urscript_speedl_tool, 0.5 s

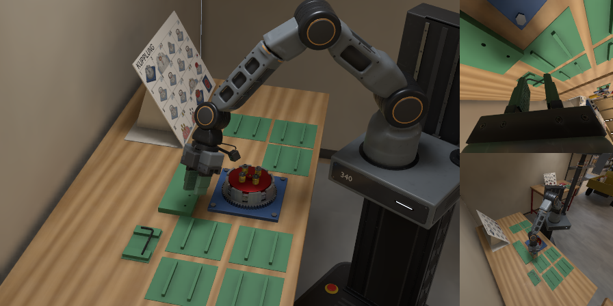R -51 990 1290, -20 89 -41, 72 -15 -68, 28. Base. Camera 1088, 2 56 83, 100 -4 0

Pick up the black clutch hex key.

speedl(in_tool([-0.188, -0.025, 0.153, -0.38, -0.56, -0.80]), a=5)
rq_move(180)
set_base([0.000, 0.000, 0.000])
